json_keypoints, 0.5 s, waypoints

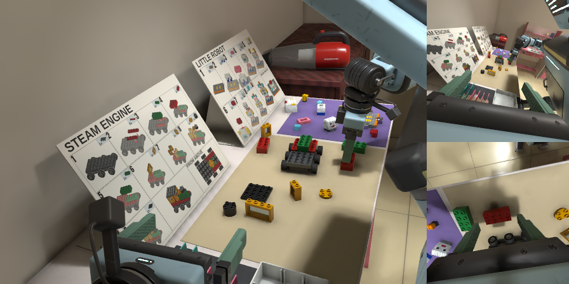R 374 -338 50, 11 -3 -99, -13 99 -5, 80. L 416 306 266, 18 -96 -24, -98 -19 0, 110. Base. Camera 182 586 577, 49 -73 -47, -85 -51 -10
{"right": {"points": [360.7, -333.8, 169.4, 380.7, -387.6, 52.7, 367.9, -288.2, 47.8]}, "left": {"points": [393.9, 420.6, 294.0, 351.7, 293.9, 265.6, 479.5, 318.0, 265.9]}, "base": [0.0, 0.0, 0.000]}

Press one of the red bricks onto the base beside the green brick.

{"right": {"points": [375.9, -339.9, 138.2, 378.5, -369.8, 18.2, 370.2, -310.0, 18.3]}, "base": [0.2, -0.1, 0.000]}
